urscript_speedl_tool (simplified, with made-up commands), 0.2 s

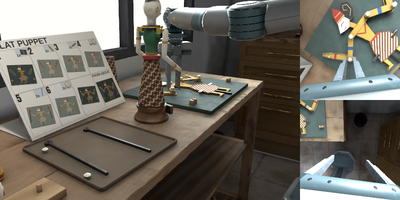R 658 79 1449, 0 100 0, 65 0 76, 128. L 92 306 1151, 0 100 0, 98 0 22, 24. Base. Camera 365, 0 31 95, 100 0 0

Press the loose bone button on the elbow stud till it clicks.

right: speedl(in_tool([0.000, 0.000, 0.000, 0.00, 0.00, 0.00]), a=5)
right: rq_move(0)
left: speedl(in_tool([0.002, -0.003, -0.005, 0.00, 0.00, 0.00]), a=5)
left: rq_move(207)
set_base([0.000, 0.000, 0.00])
